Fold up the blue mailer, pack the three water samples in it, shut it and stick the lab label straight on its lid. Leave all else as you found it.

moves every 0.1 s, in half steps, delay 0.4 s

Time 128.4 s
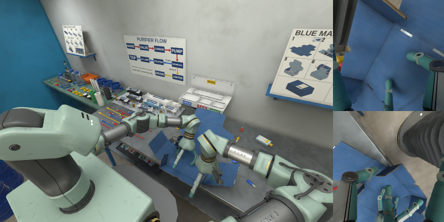C536 R529663345500600501402499520105t500466647i598556627m470517646e577597294 L507684381474587459452526584129t500553643i598444627m454475645e455616395

hold
hold
Rt500509503m507496502
Rt500514500m513493497
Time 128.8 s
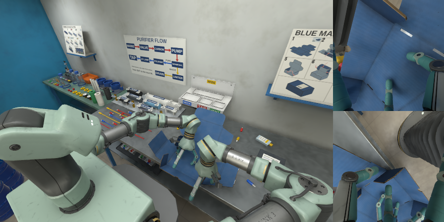C536 R529669345500600501402499520105t500466647i598556627m470517646e577601294 L507684381474587459452526584129t500553643i598444627m454475645e455616395

Rt500515499m515491495
Rt500519495m515491494
Rt500518495m514492493
Rt500517494m513492492
Rt500516493m513493491
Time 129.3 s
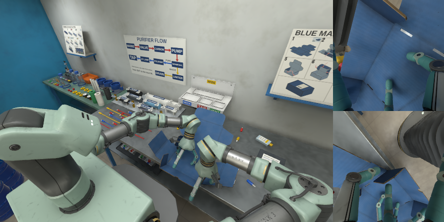C536 R529669345500600501402499520097t500473649i598556627m475514647e577601294 L507684381474587459452526584129t500553643i598444627m454475645e455616395

Rt500517492m512492491
hold
Rt500513493m511489491
Rm511487490
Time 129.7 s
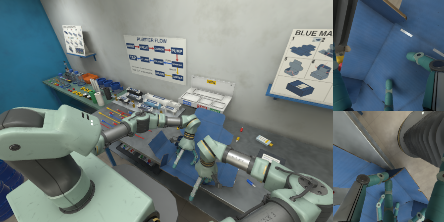C536 R529669345500600501402499520073t500492644i598556627m490506641e577601294 L507684381474587459452526584129t500553643i598444627m454475645e455616395

hold
hold
R499496523
R500496542
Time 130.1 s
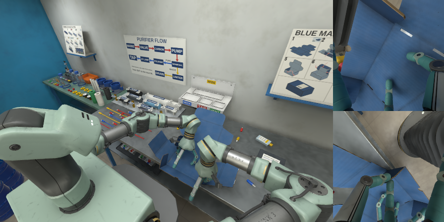C536 R529669345499600501402499520070t500497644i598556627m492509640e577601294 L507684381474587459452526584129t500553643i598444627m454475645e455616395

R500498560499500498500
R501504568
R508514568
R513524564
R515536557
R515542550 L489524502502500503500
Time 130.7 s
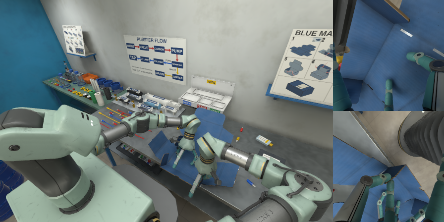C536 R529669349499600501402499520069t500498643i598556627m493510640e575601297 L507684381474587459452526584129t500553643i598444627m454475645e455616395

R509538535 L487526499515500494500
L486530497530500484500e448526524
L484534494543500475500
L484534494550500470500m499498503
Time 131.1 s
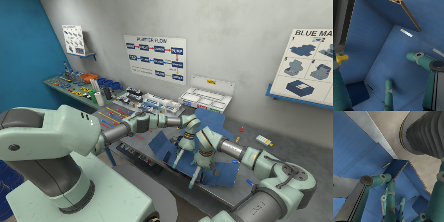C536 R531671359500600500402500520069t500499642i598556627m494512639e572602304 L507684381474587459452526584129t500553643i598444627m454475645e455616395

L485536493553498468500m501499503
L485534493550498470500m504500504
L487532492534498479500t500506501m502504503
R498508497 Lt500500501m499507503
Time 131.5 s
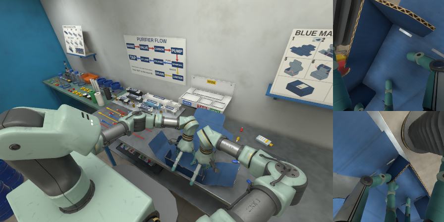C536 R533674364500600501402500520069t500499642i598556627m495512639e571604306 L507684381479592467454521586130t500553643i598444627m454475644e448617398

Lt500496501i499501502m495509503
hold
L490522500500498507500
hold
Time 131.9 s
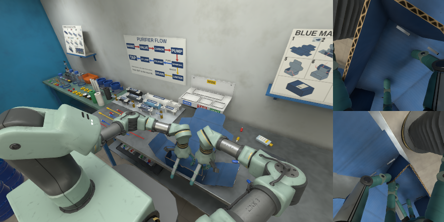C536 R533675364500600501402500520069t500499642i598556627m495512639e571604306 L507687381500600497456503590136t500564644i598443626m459472645e439620402

hold
Rt500491504m497500499
Rt500490500m493503499
Rt500489501m492501499
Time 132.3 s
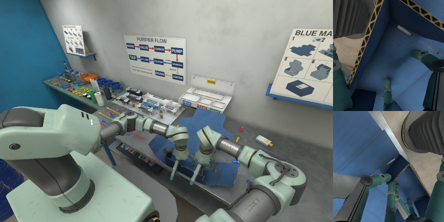C536 R533675364500600501402500520069t500499642i598556627m495512639e571604306 L506687380503600500457502590135t500564644i598444627m457474647e438620402

R497502499500500500500t500489501m492502499
Rt500487501m491504501
Rt500485502m490506502 Li502499498m493497500
Rt500484502m486507506 Lt500496501m490495499
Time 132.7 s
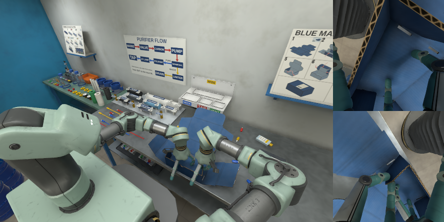C536 R533675363500600500402500520073t500493644i598556627m493511637e570604306 L506687380503600500457502590135t500564644i598444627m457474647e438620402

Rt500488502m491502505 Lm486494498
R500498500m495498504 Li500499499m483495499
Rm497498503 Lt500497501m484497499
Rm498499503 Lt500497501i500499499m490500500
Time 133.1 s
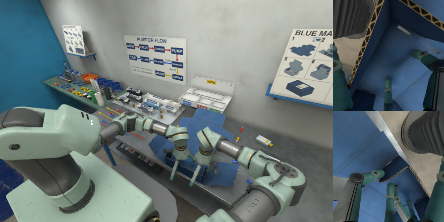C536 R532676363500600500402500520089t500478645i598556627m483516638e570605306 L506687380503600500457501590135t500563644i598444627m457474647e438620402

Rm497500503
hold
hold
R503452501
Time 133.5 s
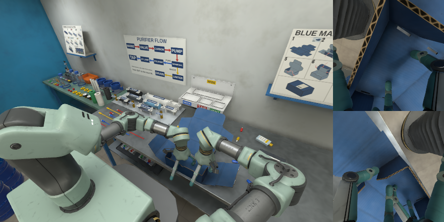C536 R532676363500600500402500520103t500467647i598556627m474517643e570605306 L506687380502600501457500590141t500562644i599443626m448470645e439620402

R512410504
R531384524
R552388547
R571408575
R580432591
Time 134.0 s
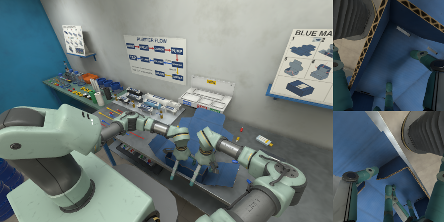C536 R532675363500600500402500520105t500467647i598556627m470517646e571604306 L506687380501600501457499590142t500562644i598443627m444470645e439619402

R577474590
R569510579
R546524553
hold
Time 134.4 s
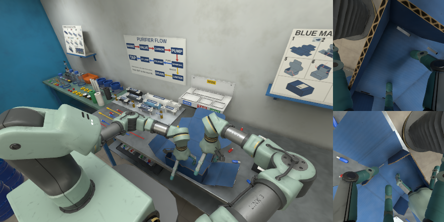C536 R539658369500600500402500520105t500467647i598556627m470517646e571593307 L506687380501600501457499590142t500562645i598443627m444470645e439619402

hold
hold
hold
hold
